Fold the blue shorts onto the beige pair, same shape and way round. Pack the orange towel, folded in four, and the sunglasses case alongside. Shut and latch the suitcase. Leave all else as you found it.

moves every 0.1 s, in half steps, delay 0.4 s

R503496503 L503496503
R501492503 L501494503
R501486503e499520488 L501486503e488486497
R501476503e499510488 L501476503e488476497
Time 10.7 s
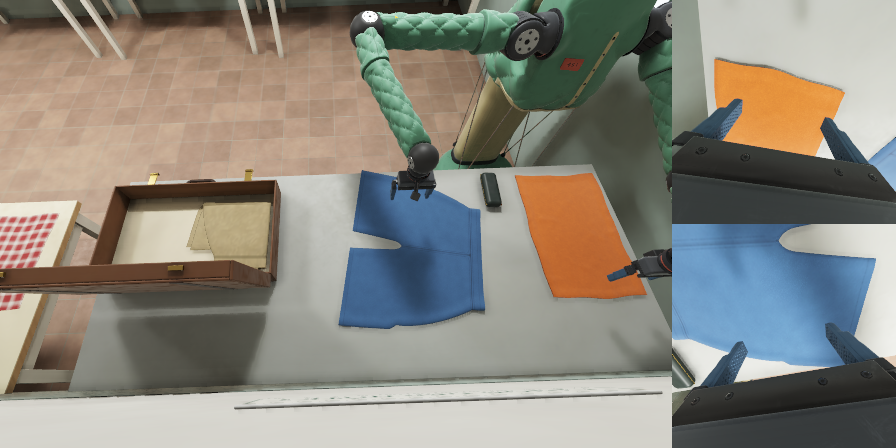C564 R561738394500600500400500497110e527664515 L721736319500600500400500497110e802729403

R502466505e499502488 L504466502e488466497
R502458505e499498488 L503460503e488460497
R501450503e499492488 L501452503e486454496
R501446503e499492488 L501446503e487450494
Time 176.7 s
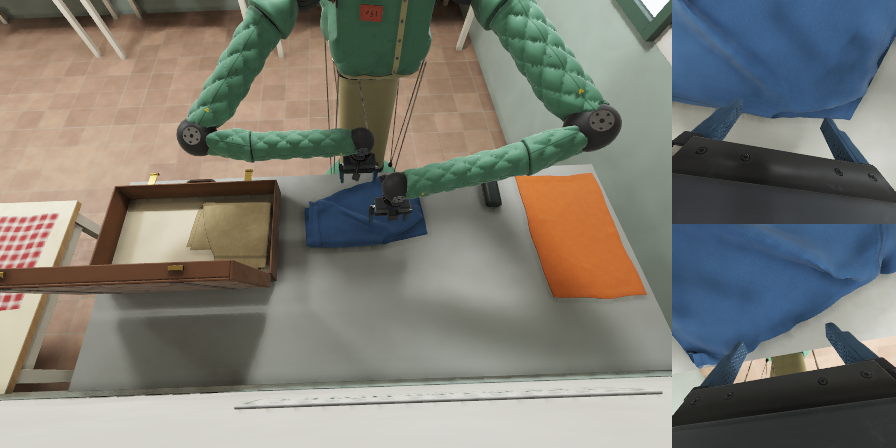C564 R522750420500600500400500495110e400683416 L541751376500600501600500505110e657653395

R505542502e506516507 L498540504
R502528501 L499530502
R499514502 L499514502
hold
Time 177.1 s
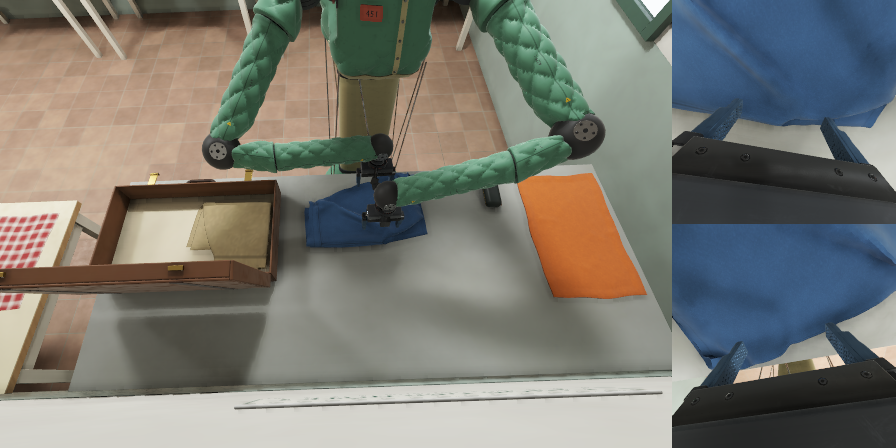C564 R535760421500600500400500495110e411691414 L537760375500600501600500505110e652659394

hold
hold
hold
hold
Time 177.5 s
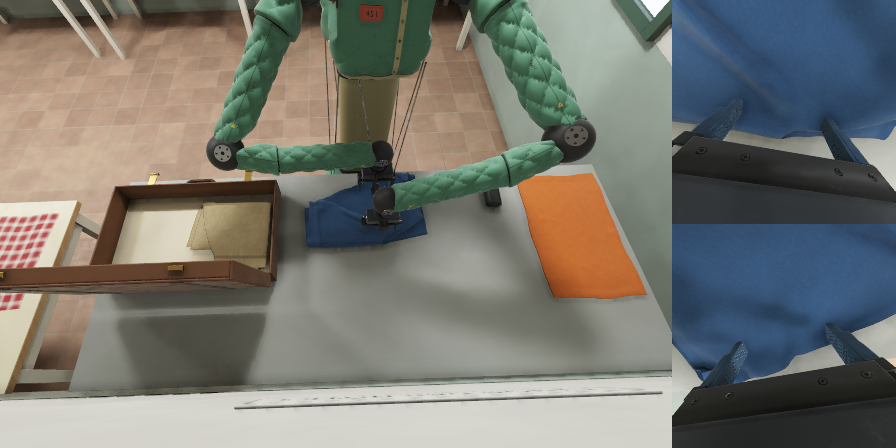C564 R535766421500600500400500495110e411693415 L537766376500600500600500505110e651662395

hold
hold
L499496502
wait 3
L501500503
R502502501 L501502503
R502504501 L501504503
R499504502 L500504500
R499504502 L500506500
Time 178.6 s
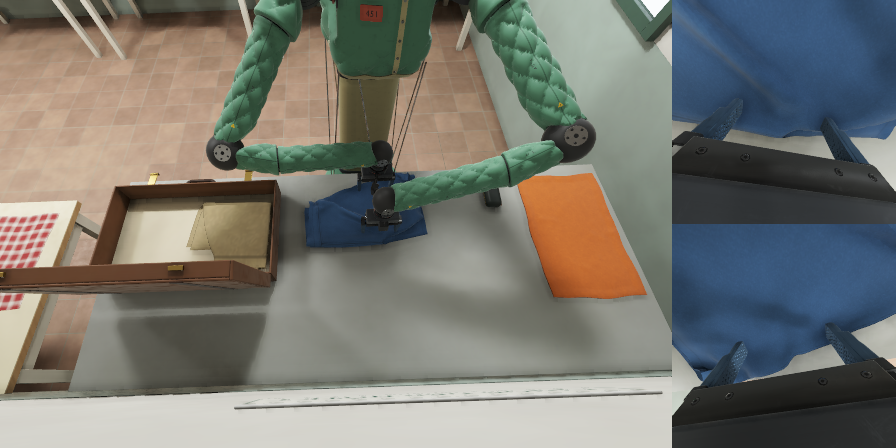C564 R535766421500600500400500495110e411693415 L537766375500600500600500505110e651662395

R501506503 L501506503
R501506503 L501504503
R501504503 L501504503
R499504502500500500495 L501504503500500500495
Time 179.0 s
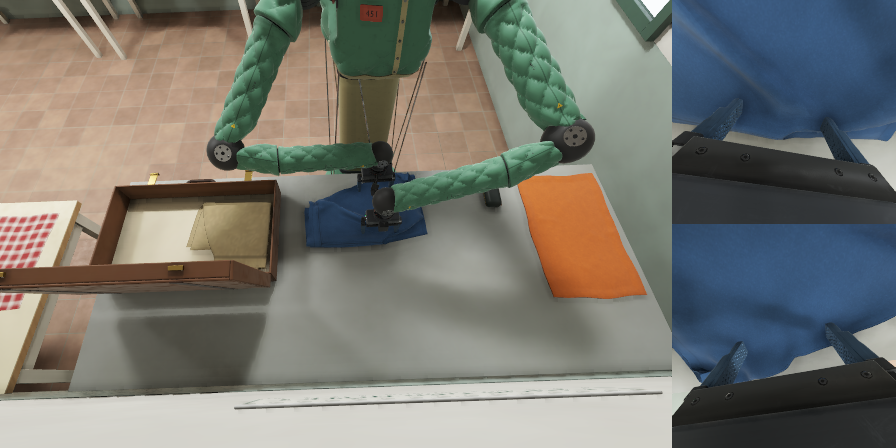C564 R535767421500600500400500495110e411693416 L537767375500600500600500505110e651663395

R500504500 L501506503
R500504500 L499506502500500500493
R501504503 L499504502
R501504503500500500495 L501504503500500500496
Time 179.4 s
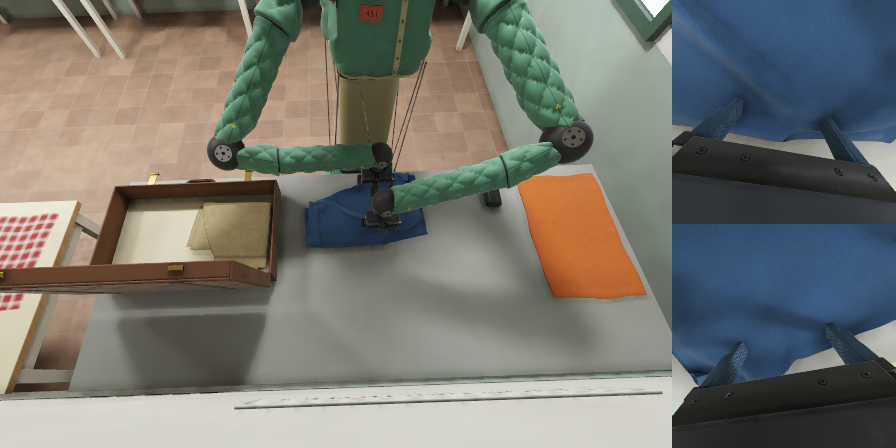C564 R535768421500600500400500495110e411694416 L537769375500600500600500505110e651663395

R501504503 L501504503
R501504503 L501504503
R499504502
R499504502
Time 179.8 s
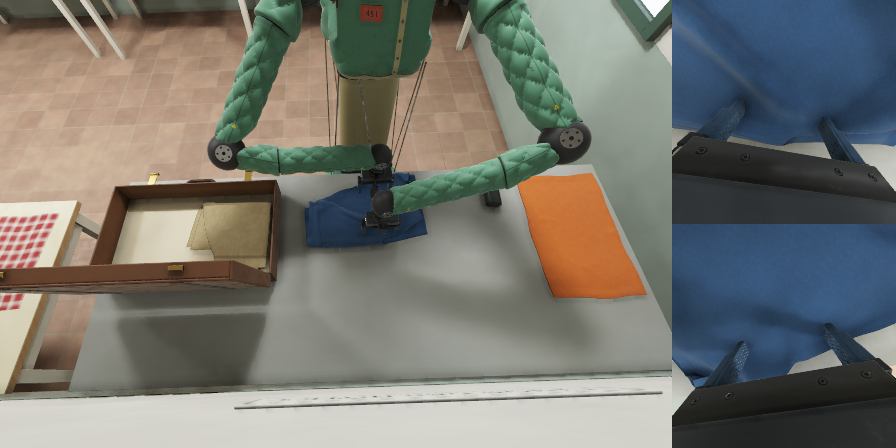C564 R535770421500600500400500495100e411695416 L537770375500600501600500505099e650664395

hold
R501504503500500500492 L501504503500500500494
hold
hold
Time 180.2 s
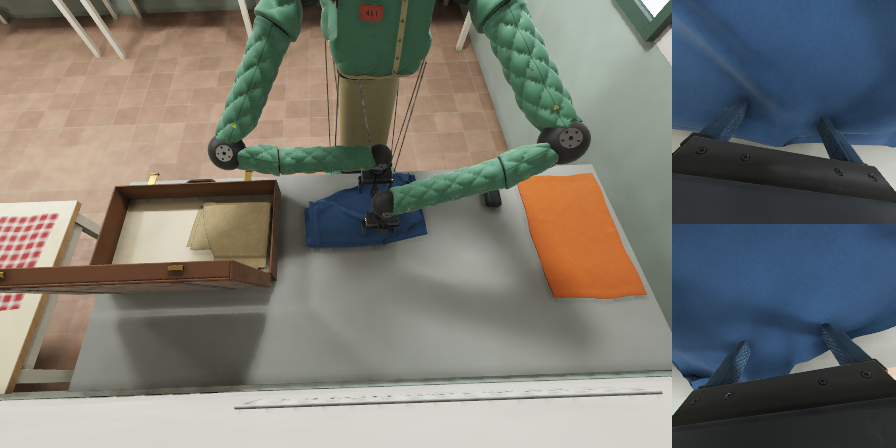C564 R535770421500600500400500495100e411695417 L537770375500600500600500505099e650664395

hold
R499504502500500500495 L502506501500500500494
L502504501
hold
hold
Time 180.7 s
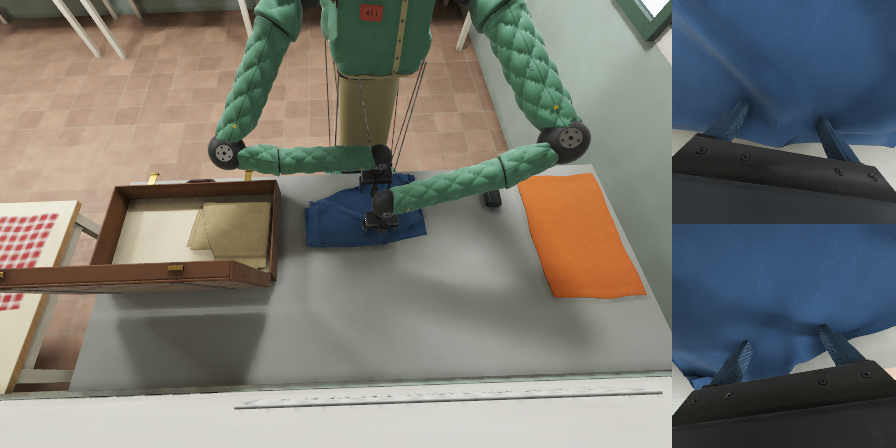C564 R535770421500600500400500495093e411695417 L537770375500600500600500505094e650664395

R499504502500500500494 L501504503500500500494
hold
R501504503
hold
R499504502500500500494 L501504503500500500494
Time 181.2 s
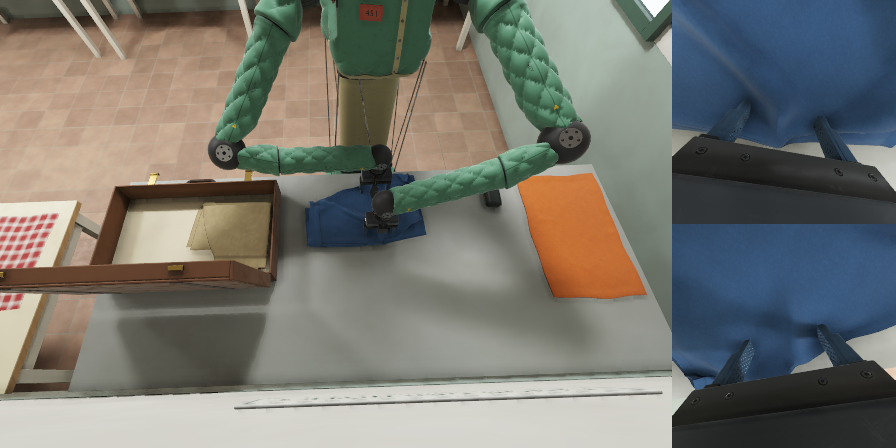C564 R535770421500600500400500495084e411695417 L537770375500600500600500505084e650664395

hold
hold
hold
R501504503500500500495 L504504502500500500495
hold
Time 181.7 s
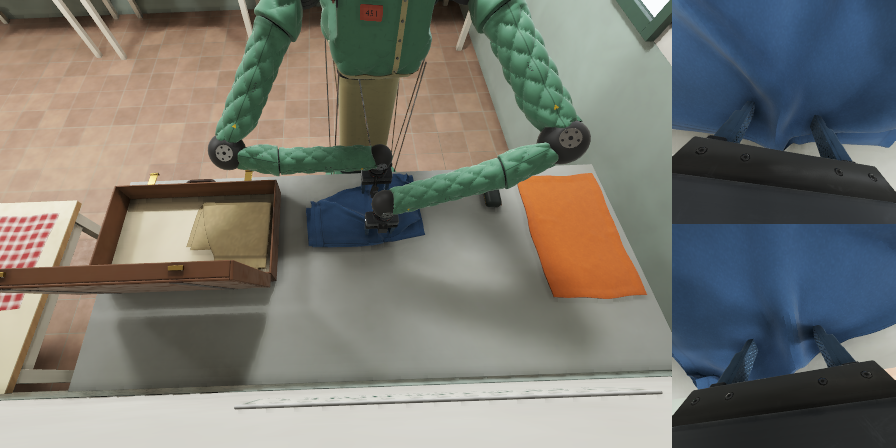C564 R535770421500600500400500495078e411695417 L536770375500600500600500505079e650665395

hold
L501504503
R499504502500500500494 L501504503500500500494
hold
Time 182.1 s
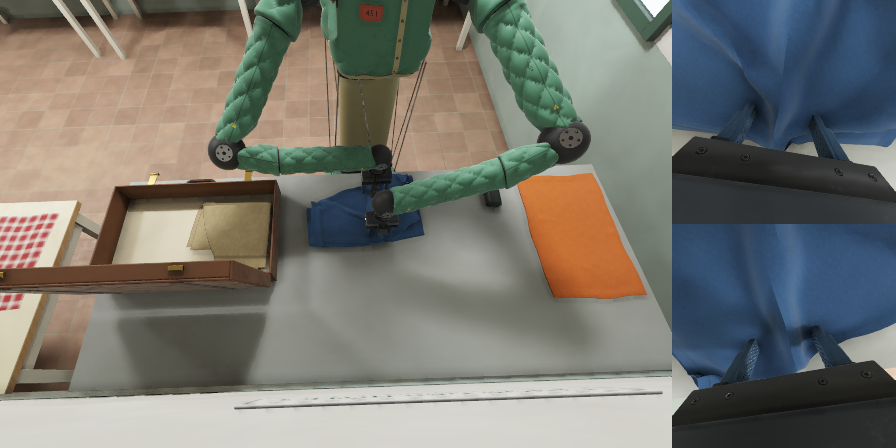C564 R535770421500600500400500495074e411695417 L537770375500600500600500504074e650664395

hold
hold
R501504503500500500494 L502504501500500500494
hold
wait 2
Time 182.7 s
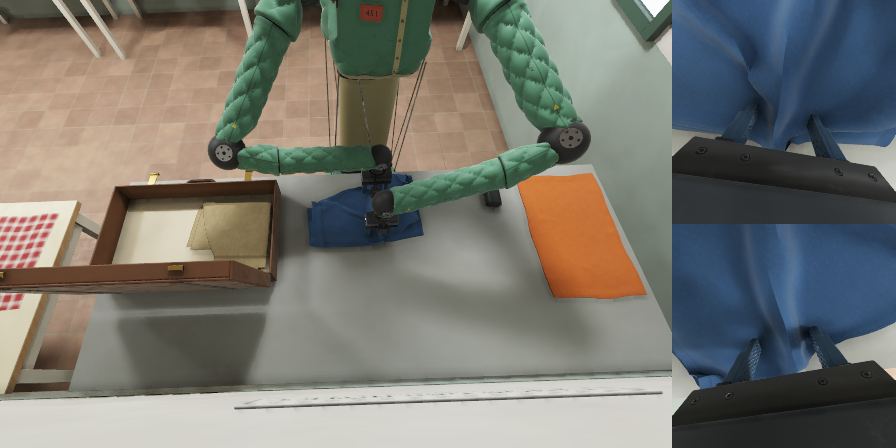C564 R535770421500600500400500495069e411695417 L537770375500600500600500504069e650665395

R499504502500500500494 L501504503498500499494
hold
hold
hold
R501504503500500500495 L503506503500500500495
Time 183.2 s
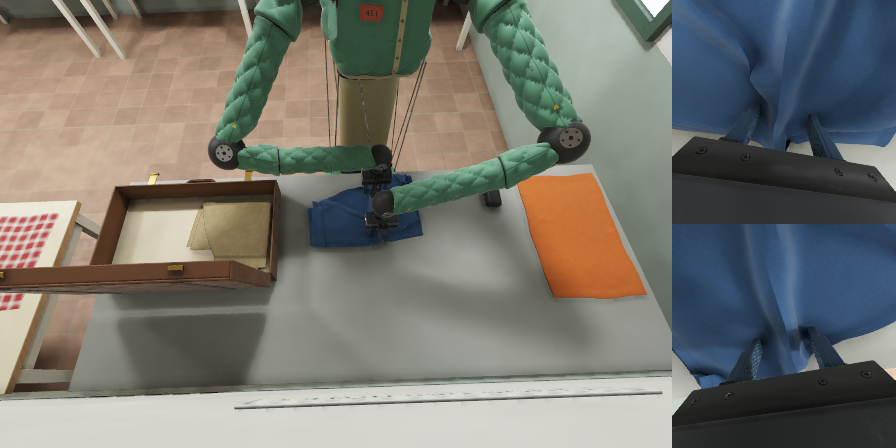C564 R535770421500600500400500495059e411695417 L537770375500600500600500504059e650664395

hold
L501504503
hold
R500504504500500500493 L501504503500498500493
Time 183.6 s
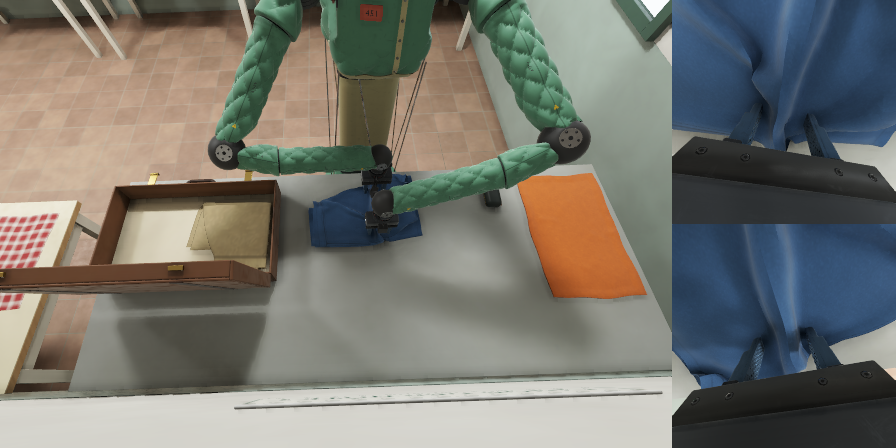C564 R535770421500600500400500495055e411695417 L537770375500600500600500504055e650664395

hold
hold
hold
R499504502500500500495 L503504503501500498495
hold
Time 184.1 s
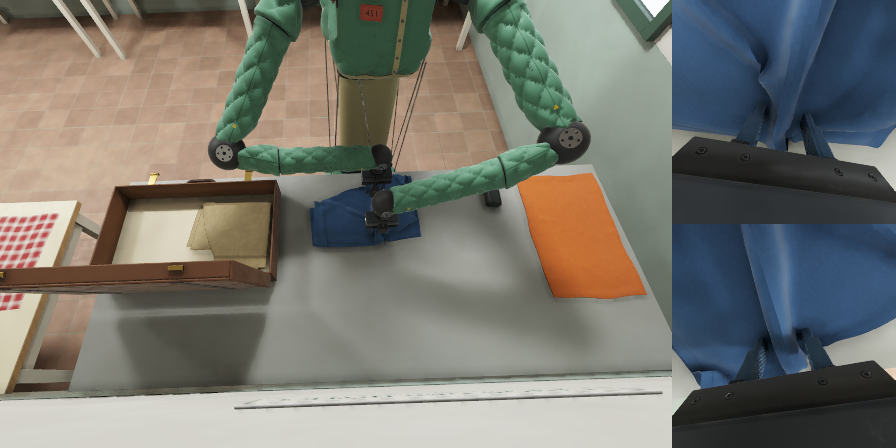C564 R535770421500600500400500495048e411695417 L536770375500600500600500505049e650665395

hold
hold
R501506503500500500494 L502506501500500500494
hold
R498504504 L503504503
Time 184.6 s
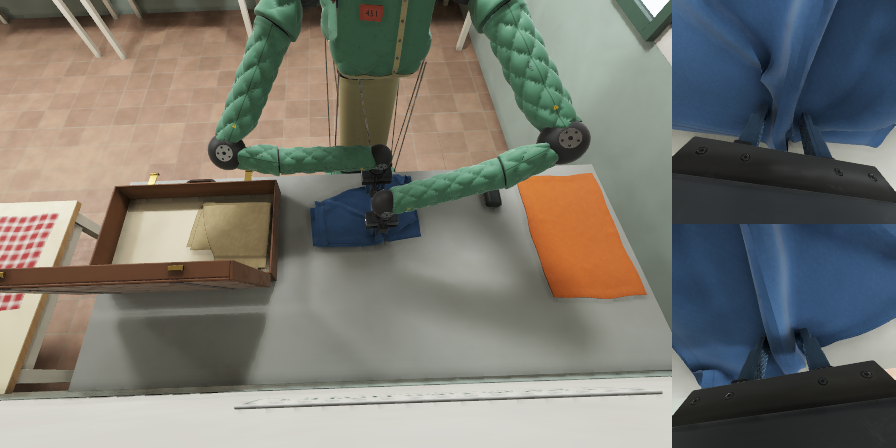C564 R535770421500600500400500495044e411695417 L536770375500600500600500505045e650664395

hold
R501504503500500500494 L504506502500500500493
hold
L503504503
